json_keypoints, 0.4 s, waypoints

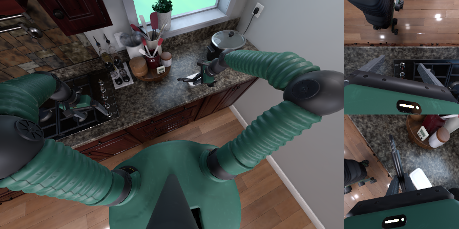R 541 -246 1139, 36 27 -89, 93 -16 32, 18. L 417 355 1149, 0 0 -100, 0 100 0, 110. Base. Head -11 66. Camera 92 -12 1716, 40 -8 -91, -19 -98 0
{"right": {"points": [497.9, -278.6, 1246.2, 522.6, -243.2, 1132.7, 558.5, -249.3, 1145.1]}, "left": {"points": [417.7, 354.9, 1269.4, 417.5, 420.1, 1149.5, 417.5, 290.1, 1149.3]}, "base": [0.0, 0.0, 0.000], "head": [-0.189, 1.153]}

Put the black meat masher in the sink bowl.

{"right": {"points": [476.6, -236.0, 1249.0, 499.6, -231.9, 1130.9, 519.2, -232.1, 1136.5]}, "left": {"points": [417.5, 355.1, 1269.4, 417.4, 420.1, 1149.5, 417.4, 290.1, 1149.4]}}
